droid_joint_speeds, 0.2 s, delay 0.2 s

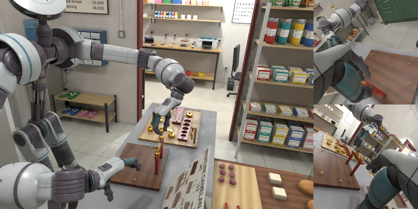R joints 22 50 -2 97 108 -66 -64, 621 -355 997, 22 43 -87, 37 79 49, 119, tips 21 -14 152, 30 130 154, 6 130 154. L joints 93 29 -87 81 118 -73 -75, 680 -12 1044, 1 -3 -100, 50 86 -2, 24, tips 21 -36 153, 33 -80 155, 9 -80 155. Torso joints 544. Base. Camera 909 -969 1620, -24 88 -41, 96 28 4

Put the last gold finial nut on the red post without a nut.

[0.00, 0.00, 0.00, 0.00, 0.00, 0.00, 0.00, 0.00, 0.000, 0.000, 0.000, 0.000, 0.000, 0.000, 0.000, 0.000, 0.000, -0.12, 0.47, 0.02, 0.25, 0.00, 0.16, -0.04, 0.79, 0.000, 0.000, 0.000, 0.000, 0.000, 0.000, 0.000, 0.000, 0.000, -0.001, 0.000, 0.000, 0.00]
